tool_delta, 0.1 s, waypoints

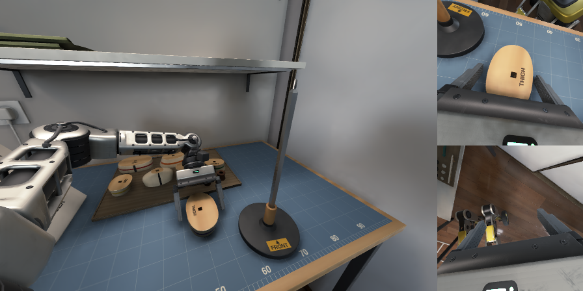R 414 245 -32, 0 100 0, 88 0 -47, 110. L -47 334 300, 23 69 -68, -95 0 -32, 109. Base. Head 28 24. Camera 1106, 0 41 91, 100 0 0

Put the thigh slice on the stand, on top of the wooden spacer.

R500500500 L500500500500500500460 B500500500 E500501
